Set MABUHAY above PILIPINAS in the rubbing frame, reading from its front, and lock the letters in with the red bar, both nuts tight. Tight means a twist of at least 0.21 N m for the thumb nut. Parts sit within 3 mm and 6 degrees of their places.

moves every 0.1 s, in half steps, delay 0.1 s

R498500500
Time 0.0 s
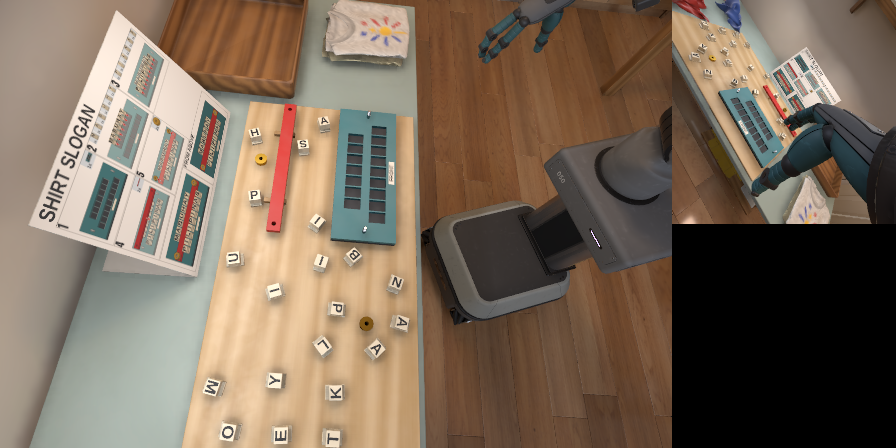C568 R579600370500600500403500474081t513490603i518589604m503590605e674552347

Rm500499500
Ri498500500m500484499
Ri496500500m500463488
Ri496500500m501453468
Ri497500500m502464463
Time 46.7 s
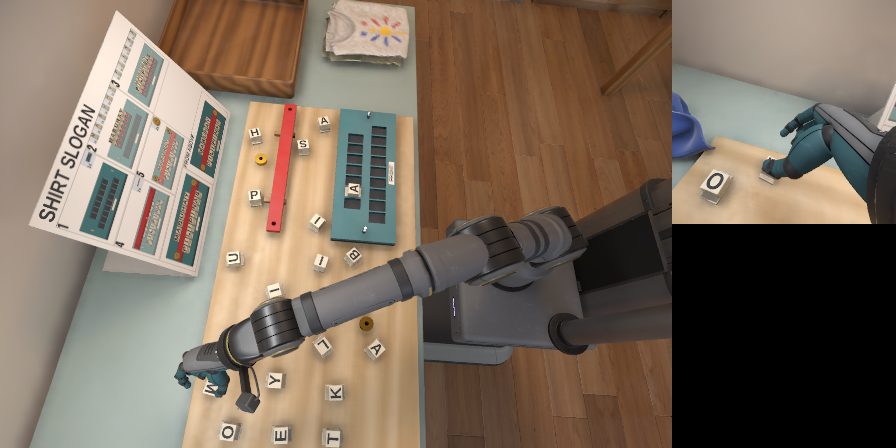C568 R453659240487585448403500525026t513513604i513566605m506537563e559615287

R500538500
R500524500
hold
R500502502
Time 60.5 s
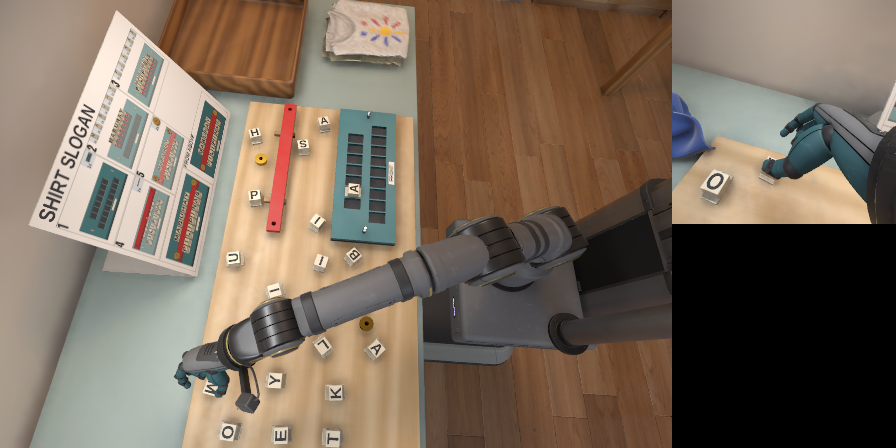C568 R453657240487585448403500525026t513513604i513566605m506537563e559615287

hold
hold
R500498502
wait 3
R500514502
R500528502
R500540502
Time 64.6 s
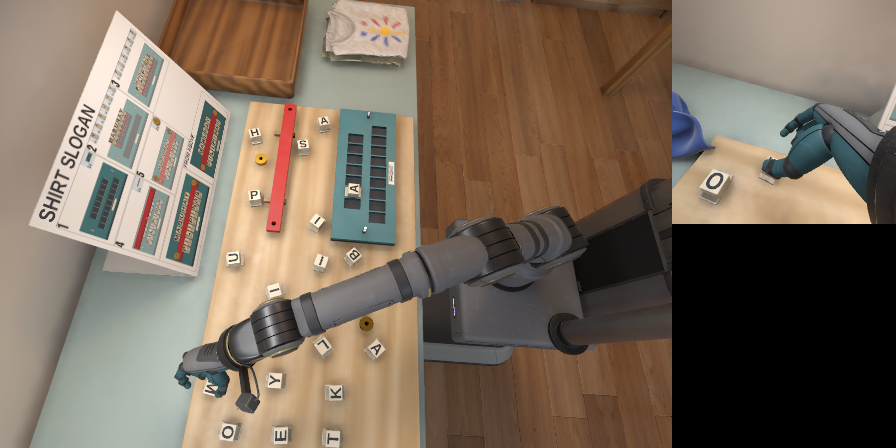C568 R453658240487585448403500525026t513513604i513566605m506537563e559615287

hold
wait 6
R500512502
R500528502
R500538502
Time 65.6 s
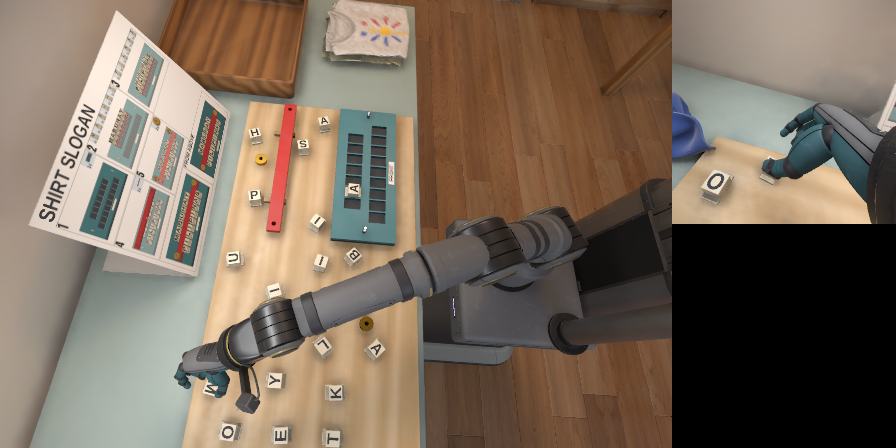C568 R453659240487585448403500525026t513513604i513566605m506537563e559615287

R500538502
R500524502
R500512502
hold
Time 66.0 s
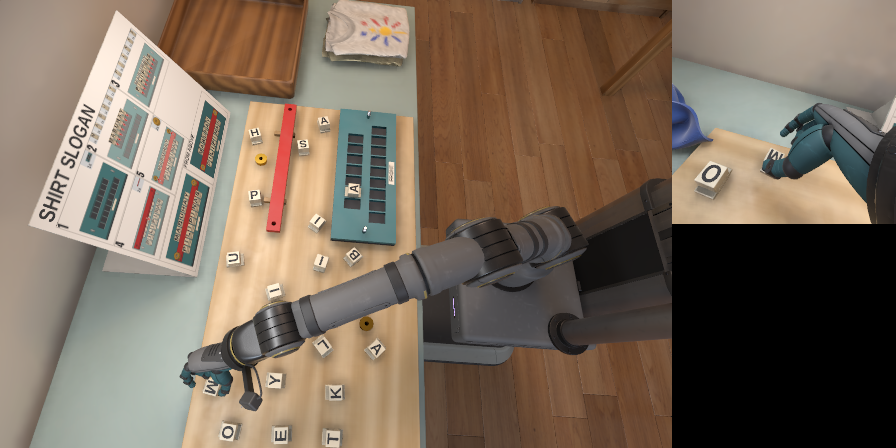C568 R453665240487585448403500525026t513513604i513566605m506537563e559616287

hold
hold
R500470500
R500446500
R500446502
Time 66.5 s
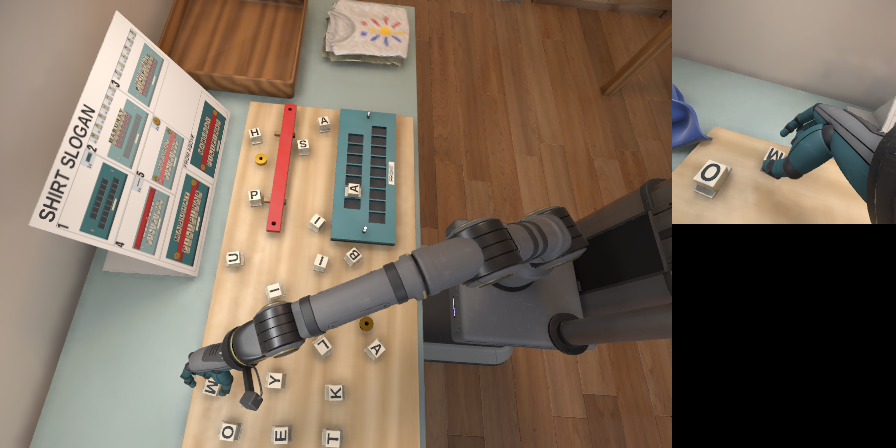C568 R453662240487585448403500525026t513513604i513566605m506537563e559615287

hold
hold
hold
hold
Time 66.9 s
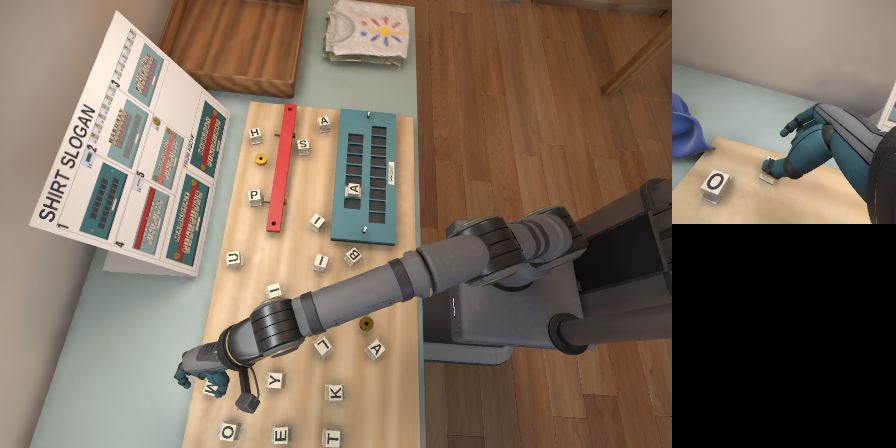C568 R453657240487585448403500525026t513513604i513566605m506537563e560615287

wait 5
R500512502
R500528502
R500538502
R500538502
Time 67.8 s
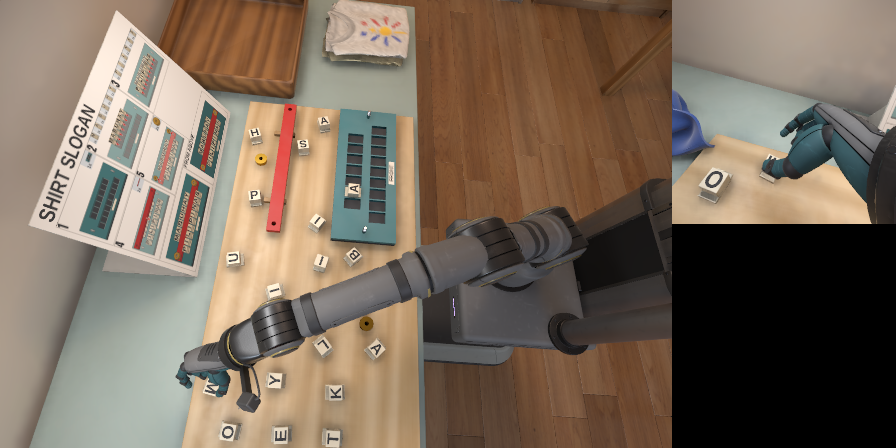C568 R453661240487585448403500525026t513513604i513566605m506537563e559615287

R500524500
R500512500
hold
hold
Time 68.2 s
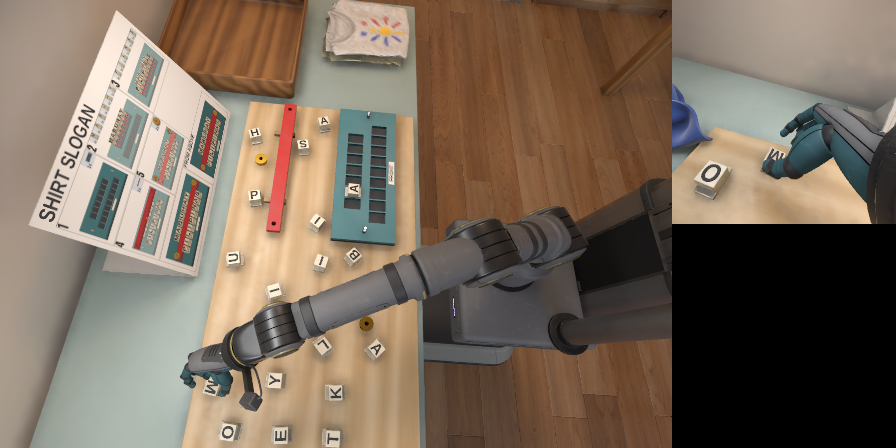C568 R453665240487585448403500525026t513513604i513566605m506537563e559616287

hold
R500470502
R500446502
R500448502
R500472502
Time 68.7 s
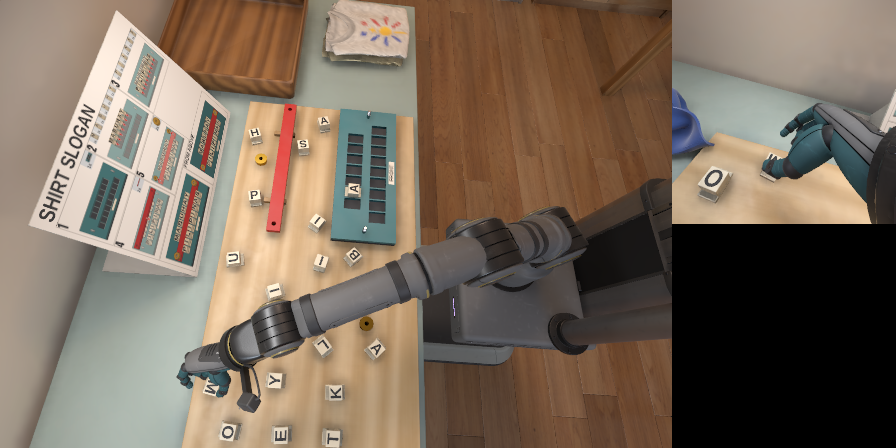C568 R453658240487585448403500525026t513513604i513566605m506537563e559615287

hold
hold
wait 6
R500512502
R500528502
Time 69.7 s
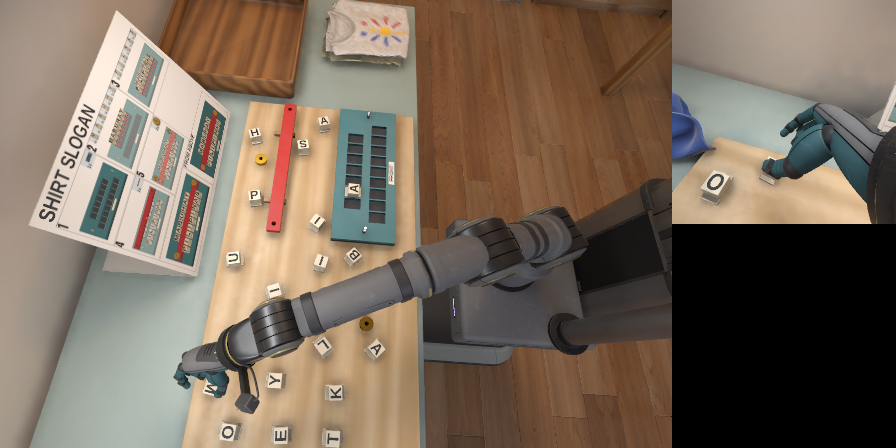C568 R453657240487585448403500525026t513513604i513566605m506537563e559615287

R500538502
R500538502
R500524502
R500512502
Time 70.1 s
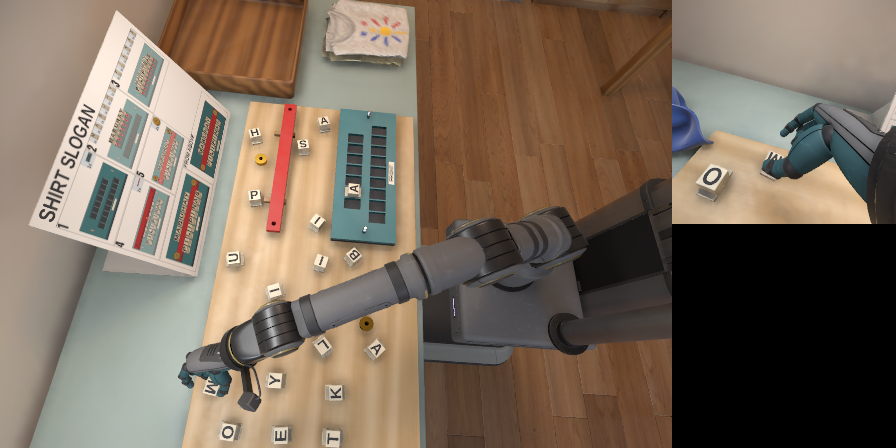C568 R453664240487585448403500525026t513513604i513566605m506537563e559616287

hold
hold
hold
R502470502
R502446502
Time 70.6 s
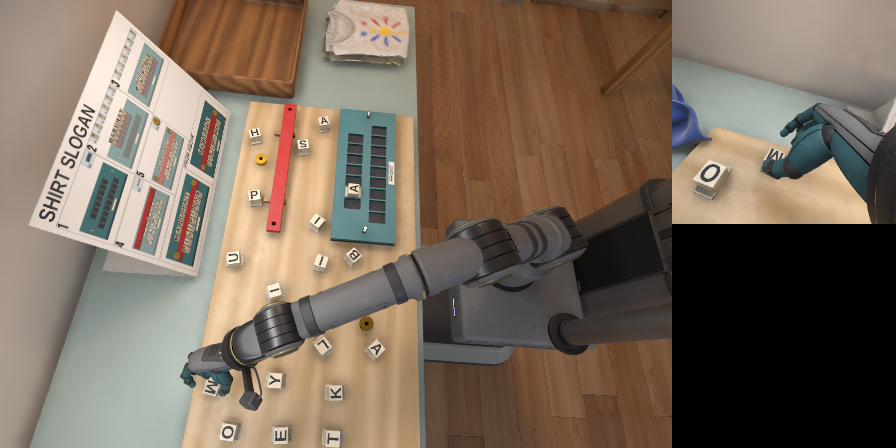C568 R453665240487585448403500525026t513513604i513566605m506537563e559616287

R500446502
hold
hold
hold
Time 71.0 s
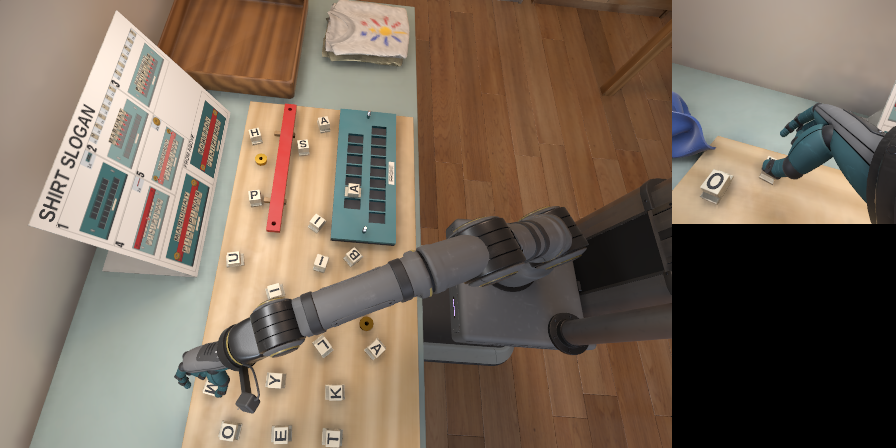C568 R453657240487585448403500525026t513513604i513566605m506537563e559615287

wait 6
R500512502
R500528502
R500538502
R500538500
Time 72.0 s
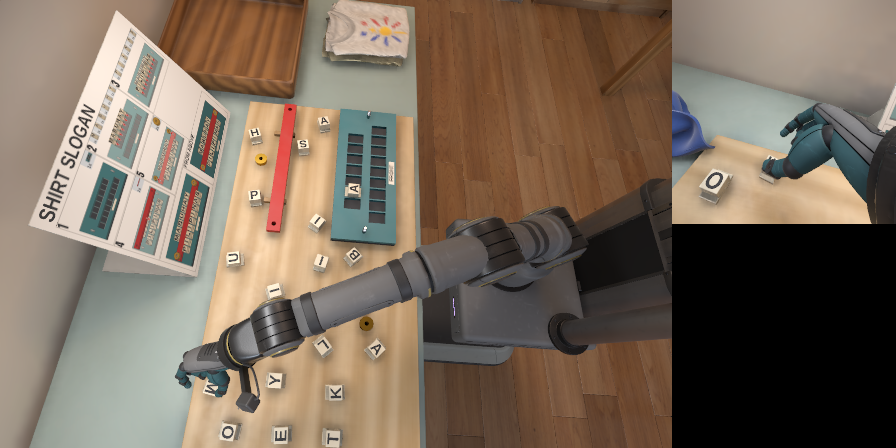C568 R453661240487585448403500525026t513513604i513566605m506537563e559616287

R500524500
hold
R502502502
hold
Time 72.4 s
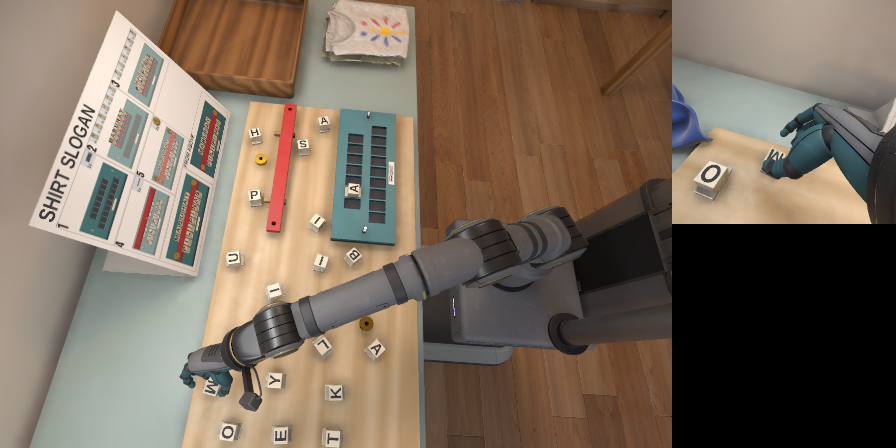C568 R453665240487585448403500525026t513513604i513566605m506537563e559616286

hold
R500470502
R500446502
R500446502
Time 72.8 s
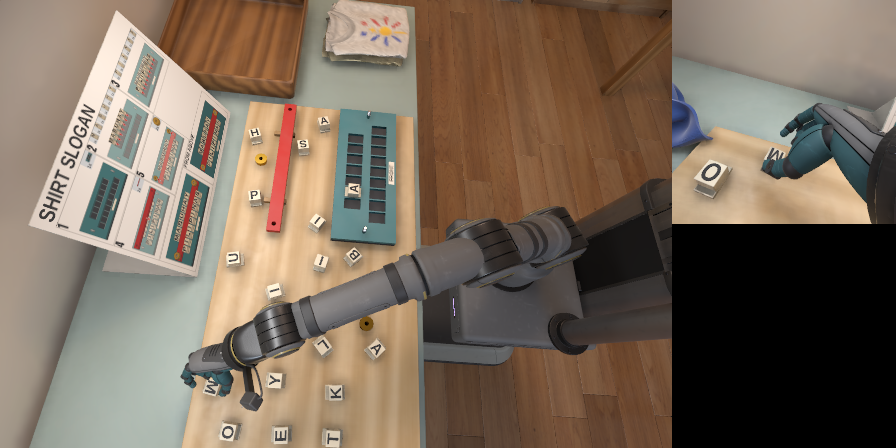C568 R453662240487585448403500525026t513513604i513566605m506537563e559615287

hold
hold
hold
hold
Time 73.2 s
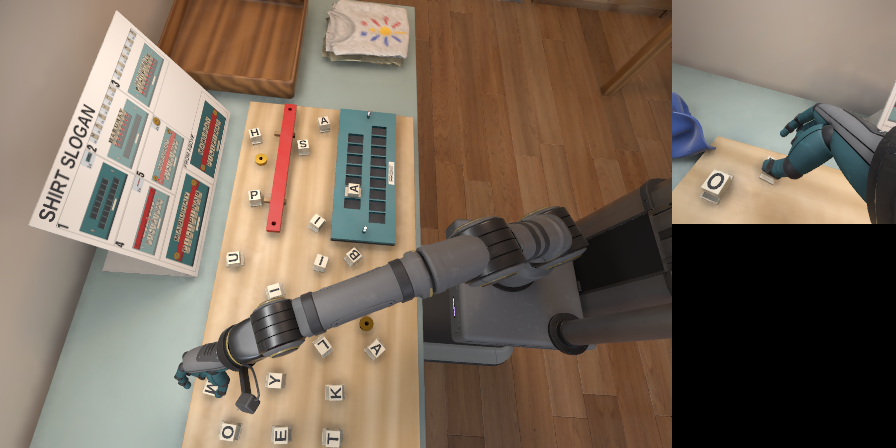C568 R453657240487585448403500525026t513513604i513566605m506537563e560615287

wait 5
R500512502
R500526502
R500538502
R500538502
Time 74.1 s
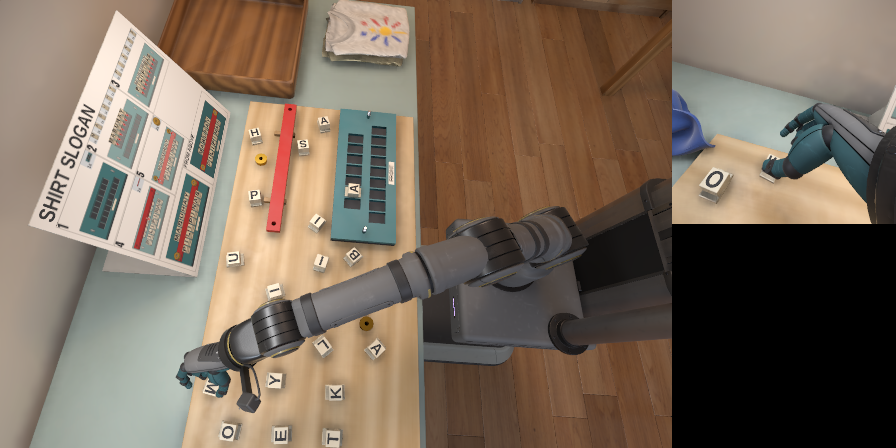C568 R453661240487585448403500525026t513513604i513566605m506537563e559615287

R500526502
hold
hold
hold
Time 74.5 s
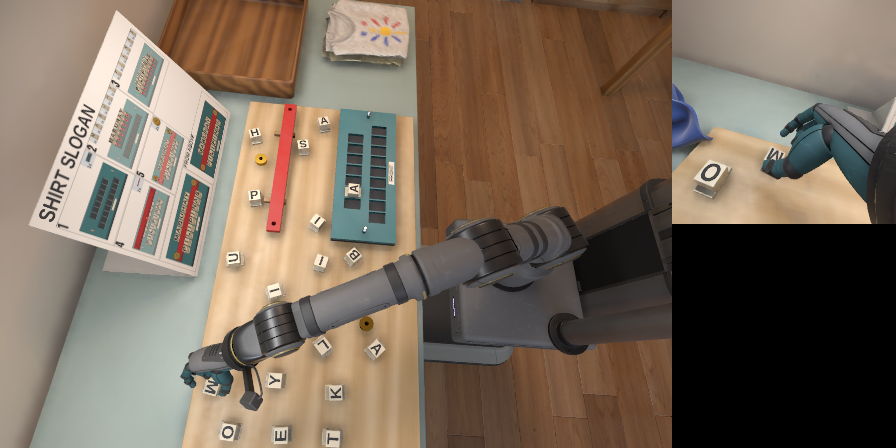C568 R453665240487585448403500525026t513513604i513566605m506537563e559616287

R500470502
R500446502
R500446502
hold
hold
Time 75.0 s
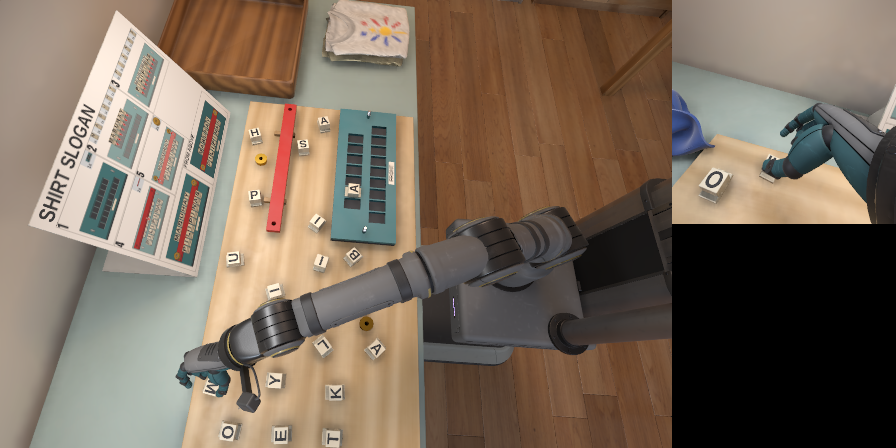C568 R453658240487585448403500525026t513513604i513566605m506537563e560615287

hold
hold
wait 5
R500512502
R500528502
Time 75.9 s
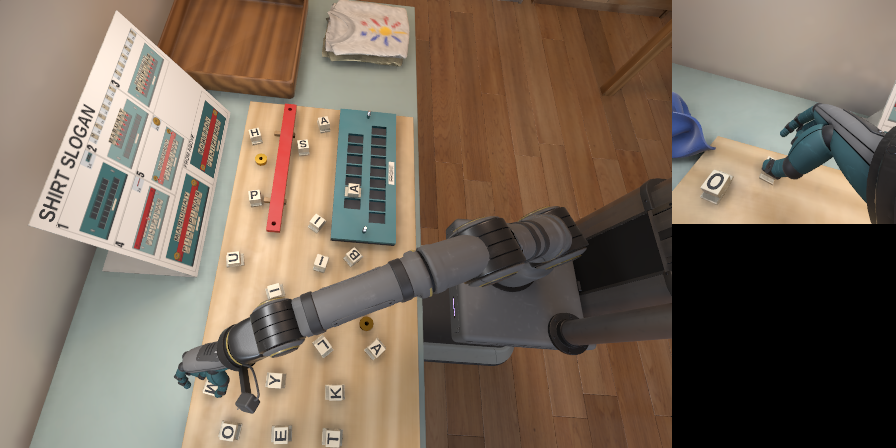C568 R453658240487585448403500525026t513513604i513566605m506537563e560615287

R500538502
R500538502
R500524500
hold
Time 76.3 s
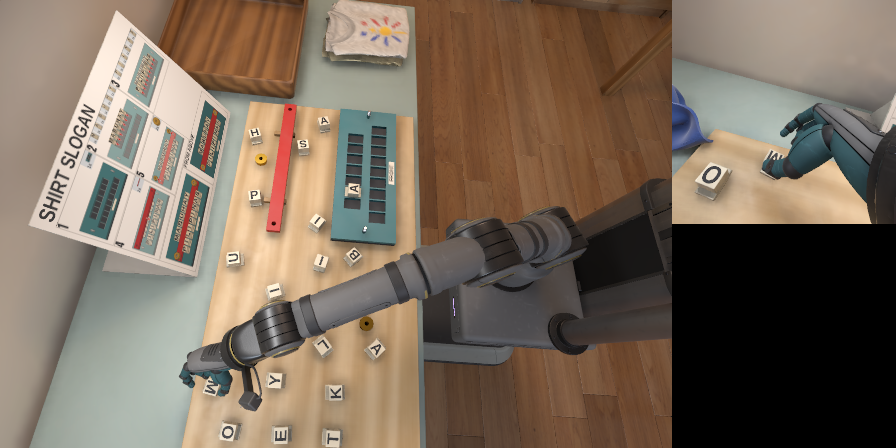C568 R453664240487585448403500525026t513513604i513566605m506537563e559616287

R500502502
hold
hold
R500470502
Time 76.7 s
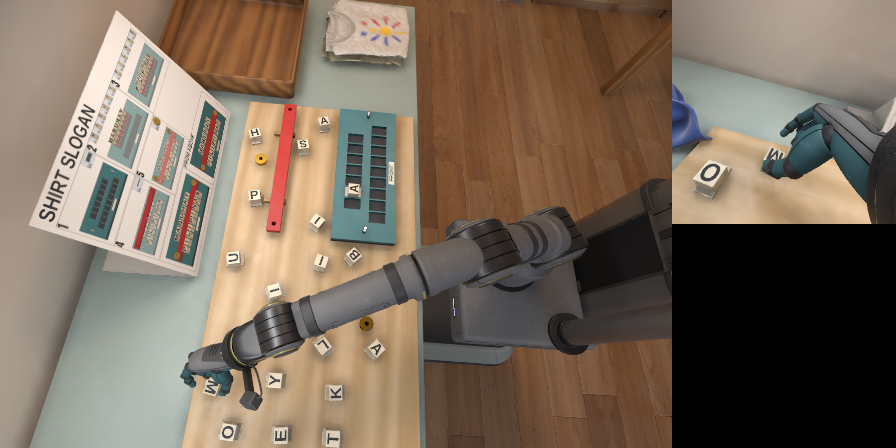C568 R453665240487585448403500525026t513513604i513566605m506537563e559616287

R500446500
R500446502
hold
R500492502
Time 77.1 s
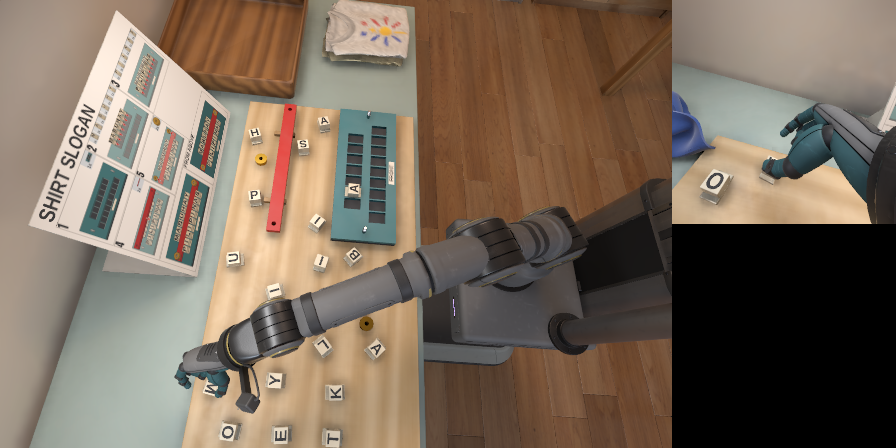C568 R453658240487585448403500525026t513513604i513566605m506537563e560615287

hold
hold
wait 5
R500512502
R500528502
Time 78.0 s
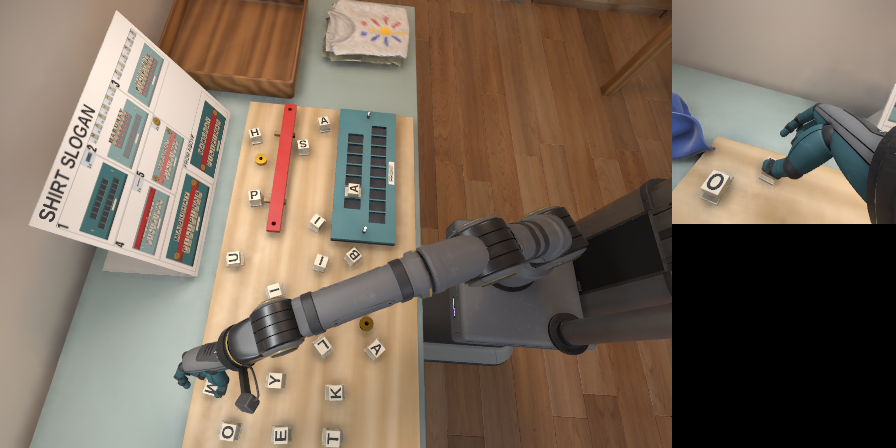C568 R453658240487585448403500525026t513513604i513566605m506537563e559615287

R500538502
R500538502
R500526502
hold
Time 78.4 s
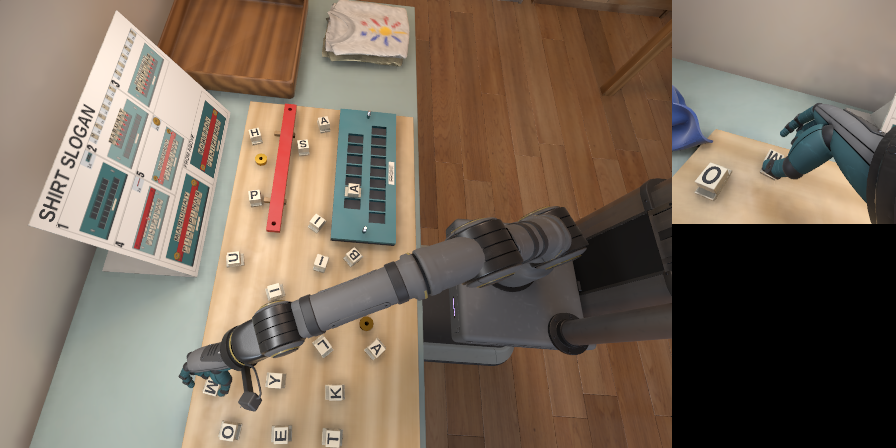C568 R453664240487585448403500525026t513513604i513566605m506537563e559616287

hold
hold
R500468500
R500444500
R500446502
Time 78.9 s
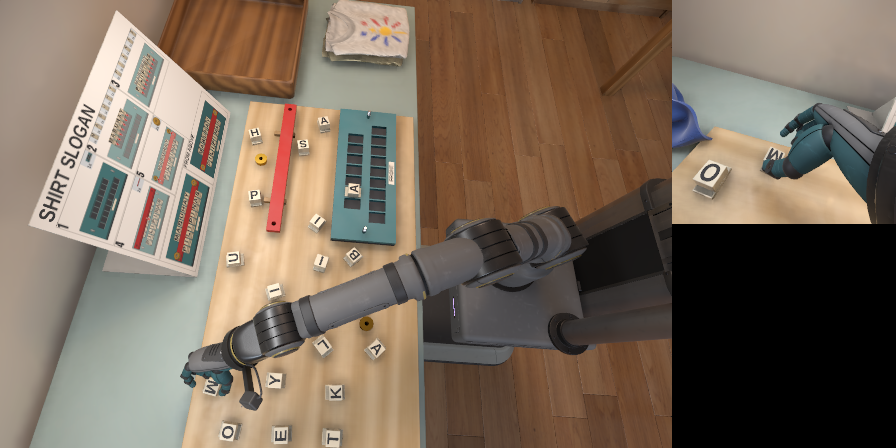C568 R453664240487585448403500525026t513513604i513566605m506537563e559616287

hold
R500492502
hold
hold
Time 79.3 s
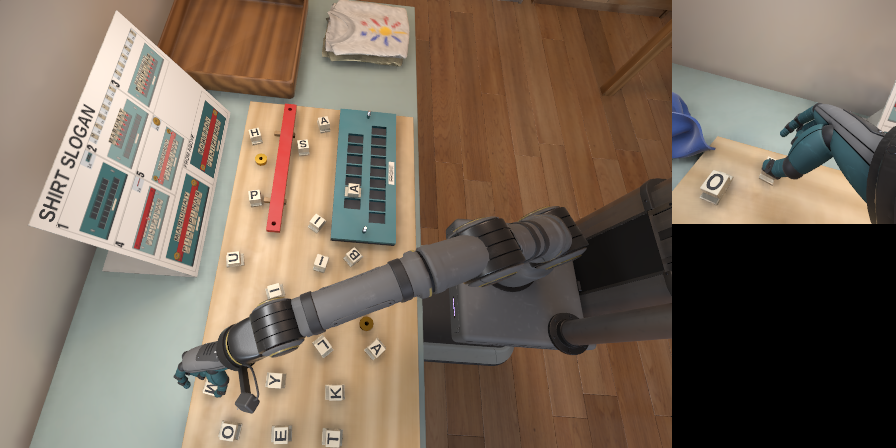C568 R453657240487585448403500525026t513513604i513566605m506537563e559615287

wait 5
R500514502
R500528502
R500540502
R500538502
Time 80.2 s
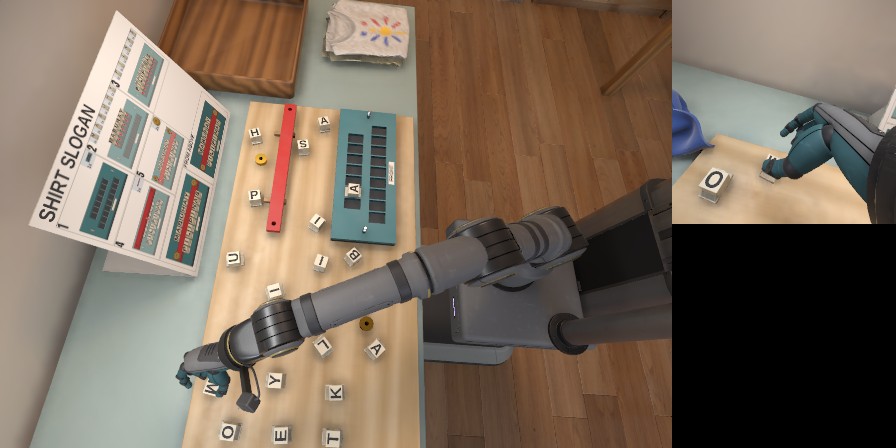C568 R453660240487585448403500525026t513513604i513566605m506537563e559615287

R500526502
hold
hold
hold
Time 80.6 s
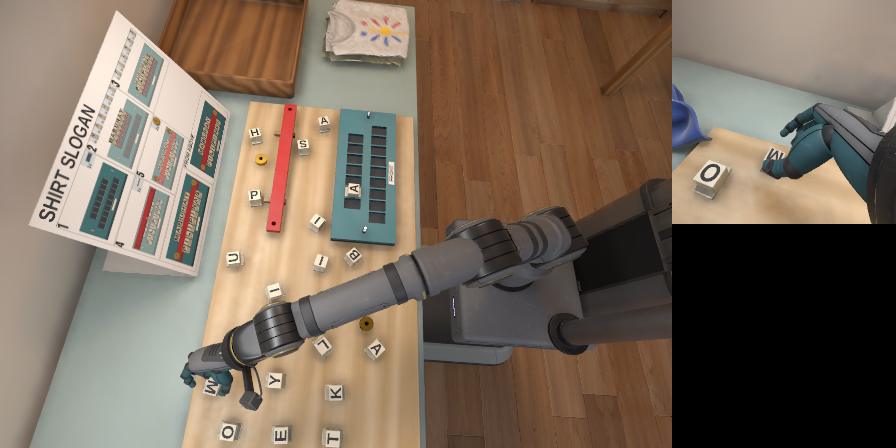C568 R453665240487585448403500525026t513513604i513566605m506537563e559616287

R500470500
R500444500
R500446502
hold
R500492502
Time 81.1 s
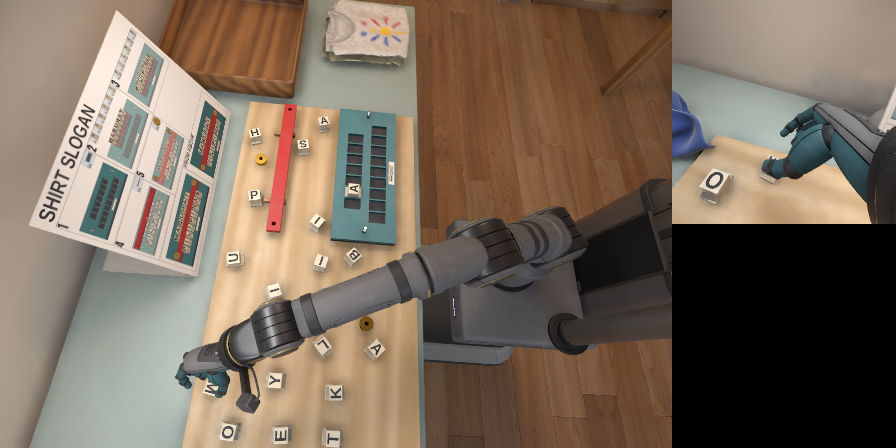C568 R453658240487585448403500525026t513513604i513566605m506537563e559615287

hold
hold
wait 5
R500514502
R500528502
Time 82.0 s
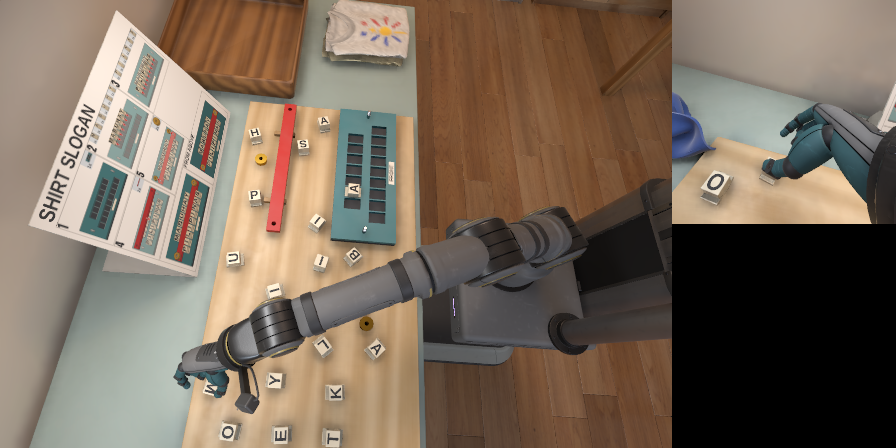C568 R453658240487585448403500525026t513513604i513566605m506537563e559615287

R500540502
R500538502
R500526502
hold
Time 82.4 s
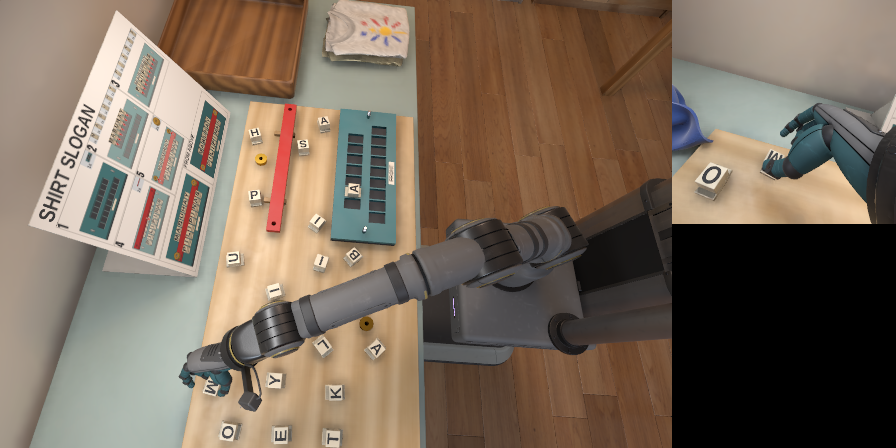C568 R453664240487585448403500525026t513513604i513566605m506537563e559616287

hold
hold
R500470502
R500446502
R500446502
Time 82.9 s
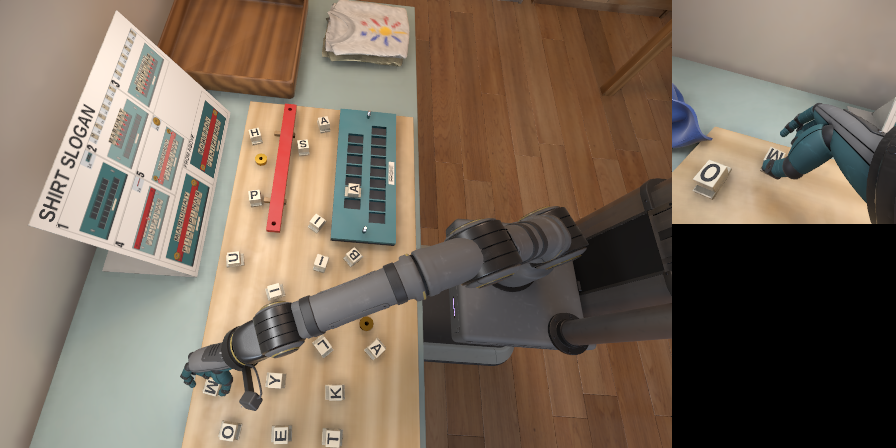C568 R453662240487585448403500525026t513513604i513566605m506537563e559615287

hold
hold
R500498500
hold
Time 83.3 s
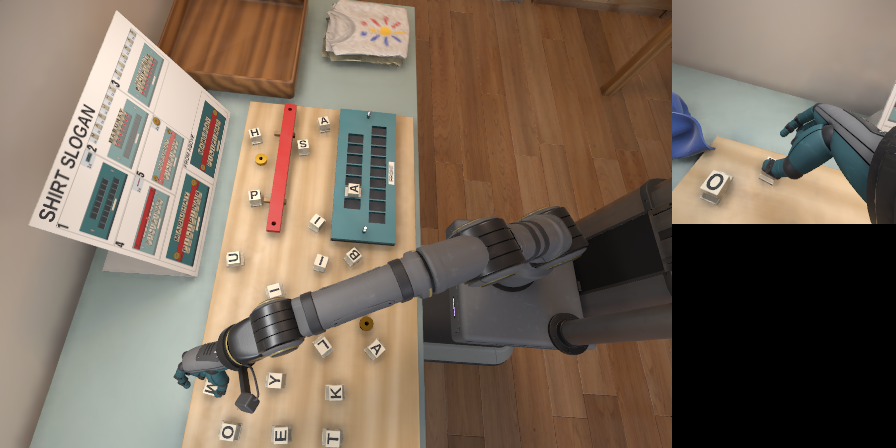C568 R453657240487585448403500525026t513513604i513566605m506537563e559615287

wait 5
R500512502
R500528502
R500538502
R500538502
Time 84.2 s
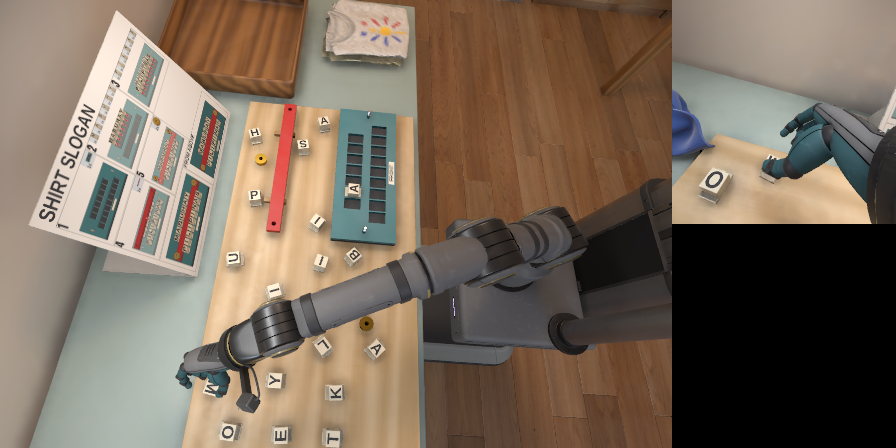C568 R453661240487585448403500525026t513513604i513566605m506537563e559616286

R500526502
hold
hold
hold
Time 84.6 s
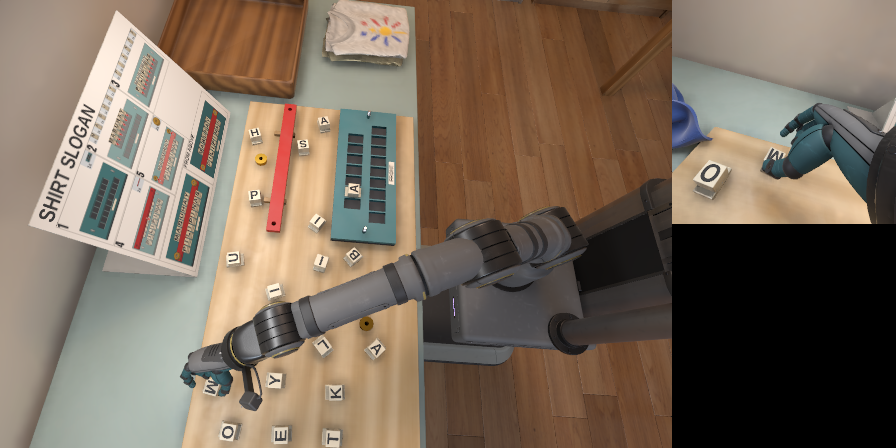C568 R453665240487585448403500525026t513513604i513566605m506537563e559616286

R500470502
R500444502
R502446502
hold
R500492502
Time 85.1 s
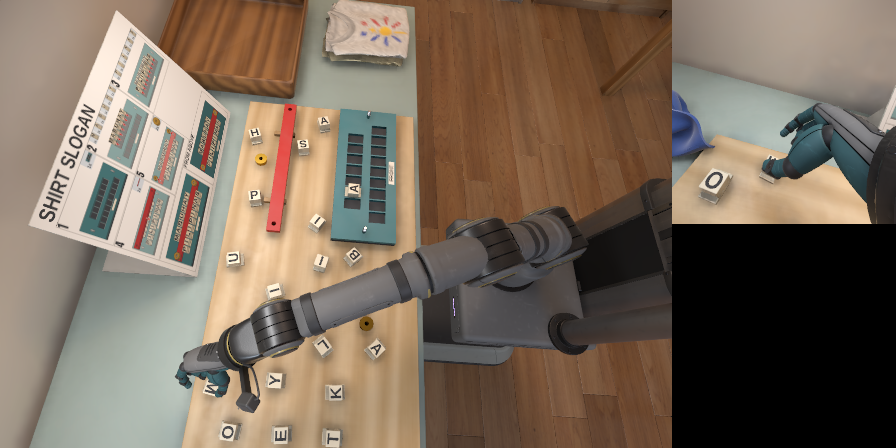C568 R453658240487585448403500525026t513513604i513566605m506537563e560615287

hold
hold
hold
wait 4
R500514502
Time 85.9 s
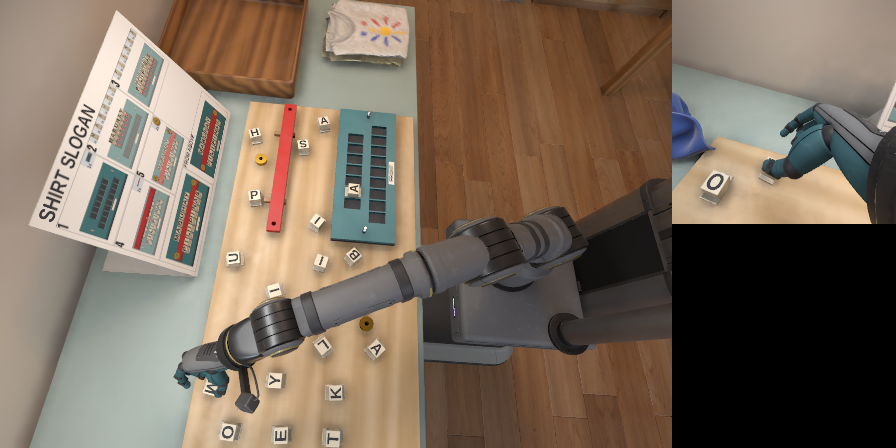C568 R453657240487585448403500525026t513513604i513566605m506537563e560615287

R500528502
R500538500
R500538500
R500526500
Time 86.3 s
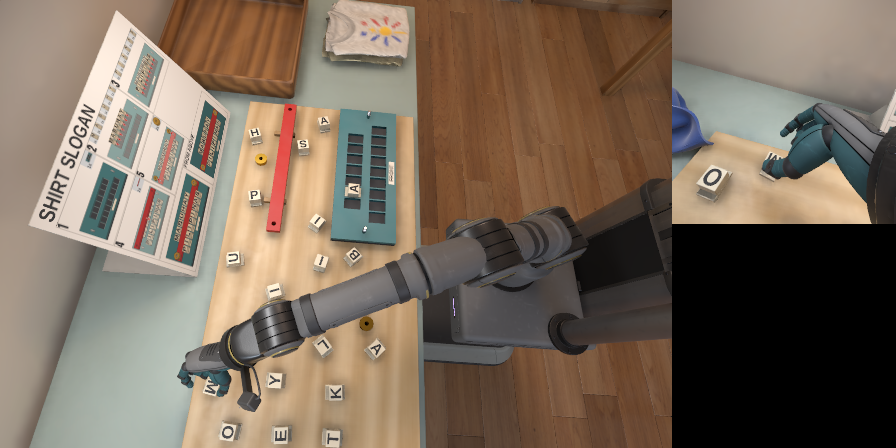C568 R453663240487585448403500525026t513513604i513566605m506537563e559616286

hold
hold
hold
R500470502
R500446502
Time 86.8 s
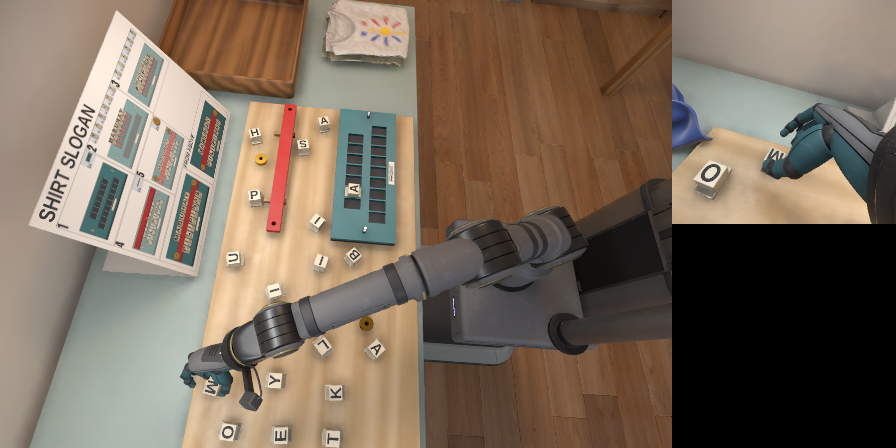C568 R453665240487585448403500525026t513513604i513566605m506537563e559616286

R500446502
hold
hold
R500498502
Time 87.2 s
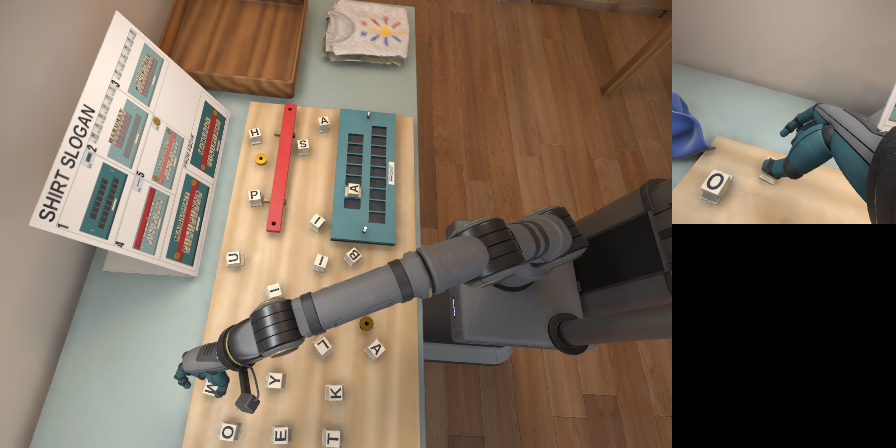C568 R453657240487585448403500525026t513513604i513566605m506537563e559615287

hold
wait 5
R500512502
R500528502
R500538502
